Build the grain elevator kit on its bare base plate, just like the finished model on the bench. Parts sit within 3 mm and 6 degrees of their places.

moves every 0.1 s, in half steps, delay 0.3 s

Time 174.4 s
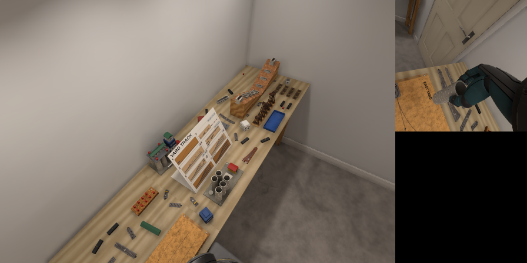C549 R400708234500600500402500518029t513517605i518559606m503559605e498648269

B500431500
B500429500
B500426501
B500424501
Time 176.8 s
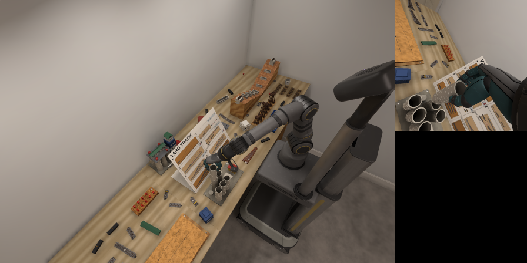C549 R505708375500600500402500517029t513517605i518559606m503559605e602648410

B499465500
B500470500
B500475500
B500479500
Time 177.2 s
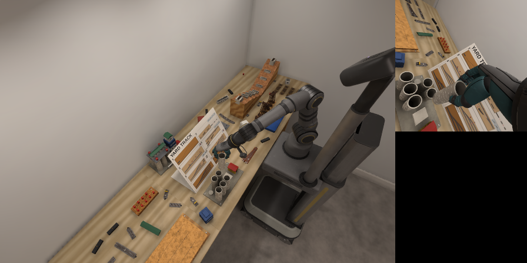C549 R515708389500600500402500517029t513517605i518559606m503559605e612648423

B500484500
B500490500
hold
hold
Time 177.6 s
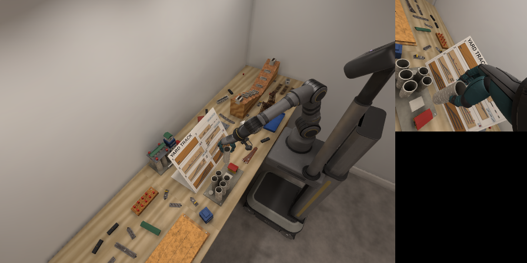C549 R521708397500600500402500517029t513517605i518559606m503559605e617648431

hold
hold
hold
R489498489500496500500
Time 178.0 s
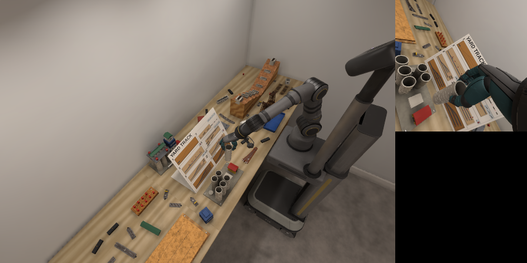C549 R522708398500600500402500517029t513517605i518559606m503559605e618648431

R476498471500492500500
R455500442500482500500
R435500418500476500500
R421500399498470501500
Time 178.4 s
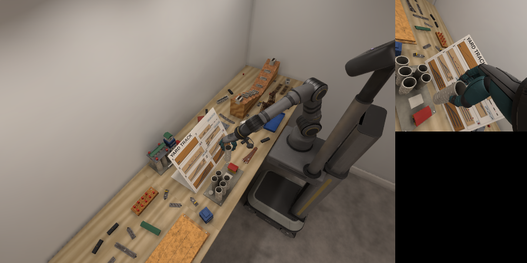C549 R521708396500600500401500516029t513517605i518559606m503559605e615648431

R413500389498468501500
R413506388498468501500
R417520394498470501500
R441560424498478501500
